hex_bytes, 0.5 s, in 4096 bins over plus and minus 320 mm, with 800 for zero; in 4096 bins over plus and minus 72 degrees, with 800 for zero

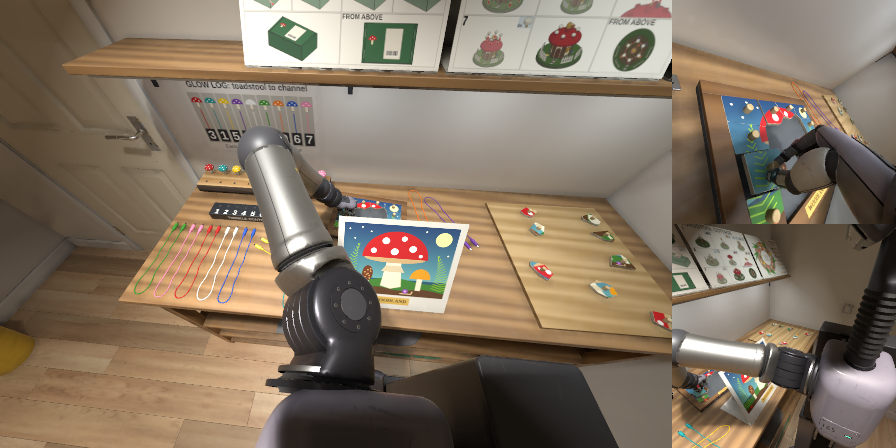R 38 639 540, 1 100 1, 96 -1 28, 1, tips 12 30 105, 13 49 106, 6 38 54, -8 36 48. Base. Head -85 52. Camera 682, 0 79 61, 100 0 0

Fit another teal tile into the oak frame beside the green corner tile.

8167E6825800800800FFF7FB7DA8087F882480E800800800800800800800800800800800
